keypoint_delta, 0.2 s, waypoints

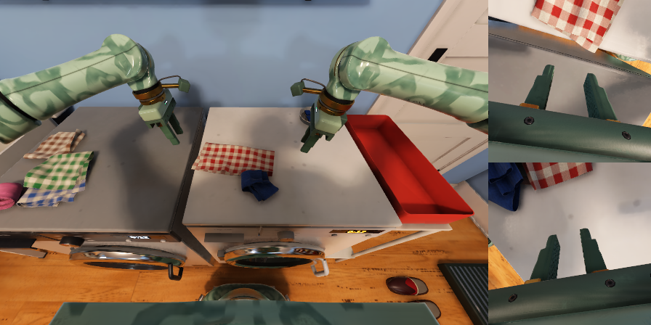R 175 330 328, -15 99 3, 25 1 97, 28. L -208 342 376, 17 98 -4, 4 -5 -100, 40. Base. Head 0 52. Camera 1297, 0 78 62, 100 0 0

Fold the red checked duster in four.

R500500500 L503504501513497496493501503 B500500500 E501500
